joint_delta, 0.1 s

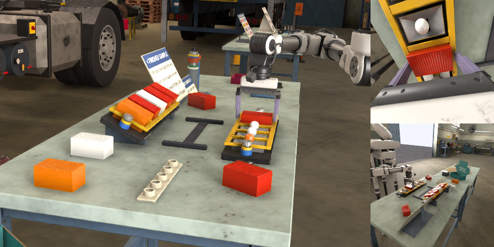R joints 76 93 -83 138 -82 91 -26, 559 -33 59, 0 1 -100, 100 -2 0, 105. Torso joints 618. Base. Camera 473 1526 427, 19 -95 -25, -98 -21 4

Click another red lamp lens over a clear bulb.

R500503507499507503500500 B500500500
